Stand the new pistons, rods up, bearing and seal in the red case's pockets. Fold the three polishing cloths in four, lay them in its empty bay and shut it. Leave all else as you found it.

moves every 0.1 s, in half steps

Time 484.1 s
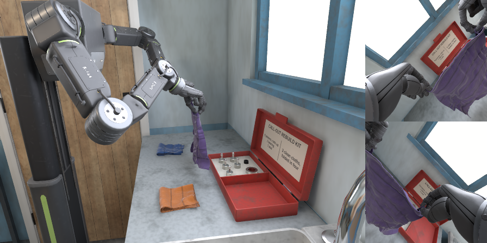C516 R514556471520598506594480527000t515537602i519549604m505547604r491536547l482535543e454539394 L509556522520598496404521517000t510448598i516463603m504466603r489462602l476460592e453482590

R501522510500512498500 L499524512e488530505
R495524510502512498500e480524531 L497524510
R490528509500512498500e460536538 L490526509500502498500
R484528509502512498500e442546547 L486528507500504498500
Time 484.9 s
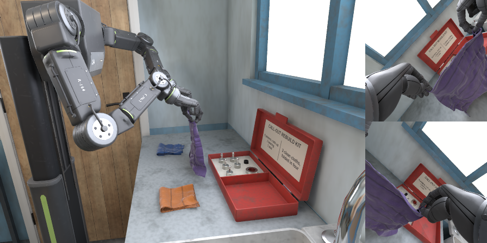C516 R510565474522598503597478513000t514537602i519549604m505547604r491536547l482535543e440550407 L505565525522598496404522519000t510448598i516463603m504466603r489462602l476460592e449489592

R476528499500512498500e444524533 L476528499500502498500
R474530499500510498500e438522533 L474528499500504498500
R470530498500510498500e434520534 L470530498
R468532496500510498500e439514525 L468532498500504498500
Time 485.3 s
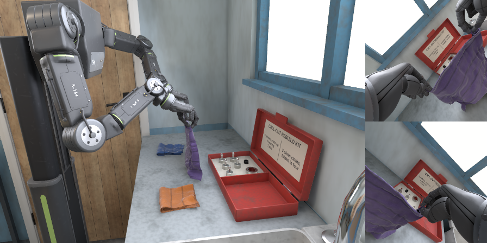C516 R506570474523597502597477507000t514537602i519549604m505547604r491536547l482535543e430554412 L501570525523597495405523521000t510448598i516463603m504466603r489462602l476460592e447492592

R466532496500512498500e449508515 L468532496
R468532494500512498500 L468532496500502498500
R468532494500512498500 L468532494500502498500
R468532494500510498500 L468532494500502498500
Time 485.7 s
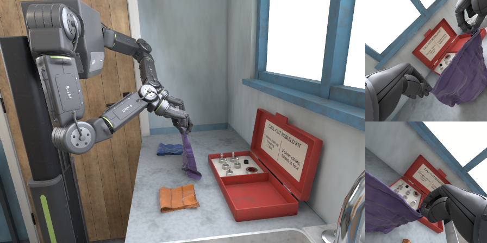C516 R500576473524597500597476500000t514537602i519549604m505547604r491536547l482535543e422555414 L495576524524597495405524522000t510448598i516463603m504466603r489462602l476460592e446497592

R466532496500510498500 L466532494500504498500e478534501
R466532496500510498500 L466532496e476534503
R468532496500510498500 L466532496e478530503
R468532496500510498500 L468532496500502498500e486526499
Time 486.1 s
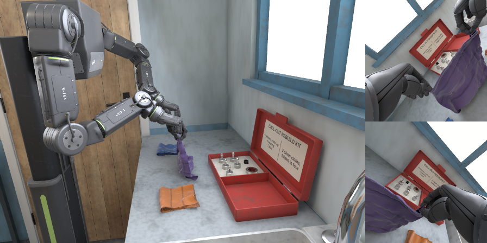C516 R495582473525597499597475494000t514537602i519549604m505547604r491536547l482535543e416555414 L490582524524597494406525523000t510448598i516463603m504466603r489462602l476460592e442502592

R468532496500510498500 L468532496500502498500e490522497
R468532496500510498500 L468532496500502498500
R466532494500510498500 L466530496500502498500
R466532494500510498500 L466530494
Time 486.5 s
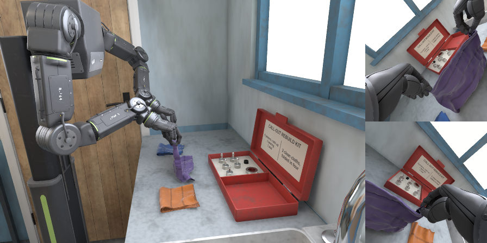C516 R490587472526597497596474488000t514537602i519548604m505547604r491536547l482535543e410555415 L485587523525597494407526524000t510448598i516463603m504466603r489462602l476460592e440506592

R466532494500510498500 L466530494
R468530496500508500500 L466532494
R468532496500508500500 L466532496500500498500
R468532494500508500500 L466532496
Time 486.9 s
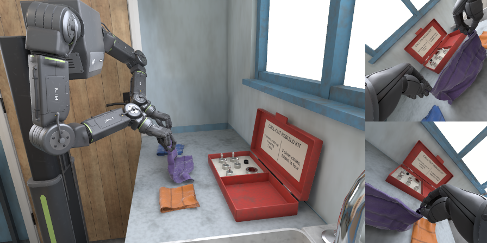C516 R484593472526596496595473483000t514538602i519548604m505547604r491536547l482535543e406555415 L479593523526596494407527524000t510448598i516463603m504466603r489462602l476460592e439510591

R466532494500508498500 L468530496
R466530494500510498500 L466530494e497520490
R466530496500510498500 L466530494e497520490
R470528496 L470528496e497520490
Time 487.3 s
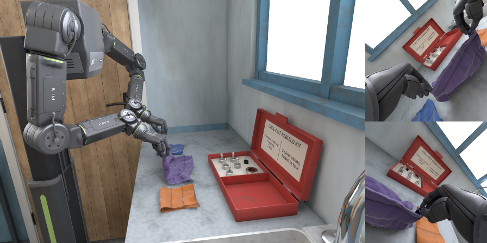C516 R479598471527596494594473478000t514538602i519548604m505547604r491536547l482535543e402554416 L474598522526596494407527524000t510448598i516463603m504466603r489462602l476460592e438514589

R474524495500506500500 L476522495e494518494
L482514497500500498500e496512496
R490508497
R496502498
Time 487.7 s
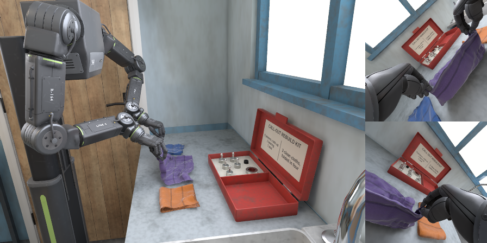C516 R476601471527596494593473476000t514538602i519548604m505547604r491536547l482535543e400554417 L471601522527596494407528524000t510448598i516463603m504466603r489462602l476460592e437517588

L498500498
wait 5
R500500496
L500500496
hold
hold
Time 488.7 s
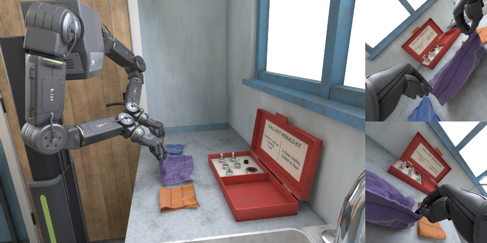C516 R476601471527596494593473476000t514538602i519548604m505547604r491536547l482535543e400554417 L471601522527596493407528524000t510448598i516463603m504466603r489462602l476460592e437517588

hold
R490504497 L490504499
R482510497498502498500 L484510499e484510501
R476516495 L476514497e478516499
R472518495500504498500 L474516497e476518499
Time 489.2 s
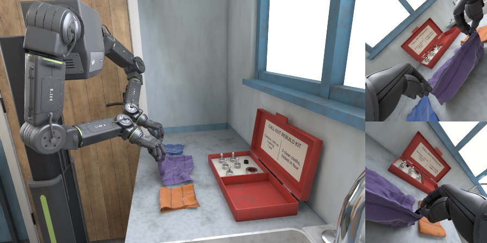C516 R475602471527596493593472476000t514538602i519548604m505547604r491536547l482535543e399553417 L470602522527596493407528524000t510448598i516463603m504466603r489462602l476460592e435518588

R472518495500504498500 L472518495498500498500
R470520496500504498500 L472520495
R472520495500504498500 L474520495
R472520495 L474520495
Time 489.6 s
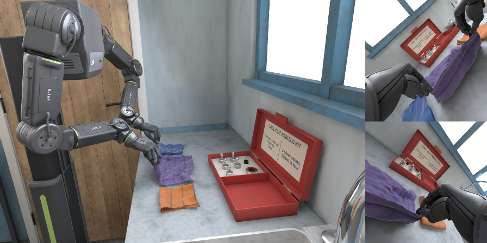C516 R470605470528596492592471474000t514538602i519548604m505547604r491536547l482535543e396553417 L465605521528596493407529524000t510448598i516463603m504466603r489462602l476460592e432522587

R472520495500504498500e494496496 L474520495500500498500
R472520495 L472520495
R472520493500504498500 L472520497
R472520493 L474520495
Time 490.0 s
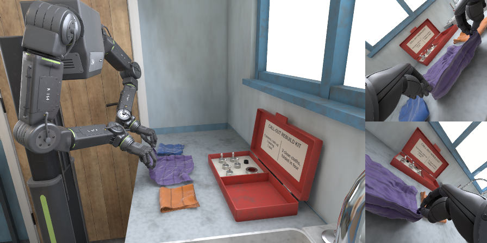C516 R465609470529595491591470472000t514538602i519548604m505547604r491536547l482535543e395552416 L460610521529595492408530524000t510448598i516463603m504466603r489462602l476460592e430524586

R472520495498504498500 L474520495
R472520495 L474518497500500498500
R472520495 L474518497e478518493
R474518495500502500500 L476518497e476516495
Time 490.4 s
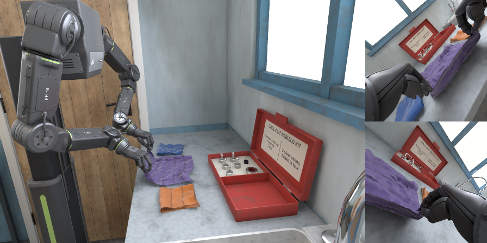C516 R461612469530595490590469471000t514538602i519548604m505547604r491536547l482535543e393552417 L457613521529595492408530524000t510448598i516463603m504466603r489462602l476460592e428527584

R476518495 L478518495
R478516495 L478516495
R480516497 L480516497
R480516497 L480516497
